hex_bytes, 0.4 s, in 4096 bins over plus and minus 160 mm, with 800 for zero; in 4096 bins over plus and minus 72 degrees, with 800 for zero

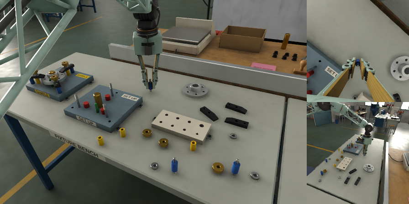R -40 522 886, 0 100 0, 100 0 4, 19. Base. Camera 579, -3 58 81, 100 5 0

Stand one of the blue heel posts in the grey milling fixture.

7974E05EE7FC7FB8DEF2A800800800
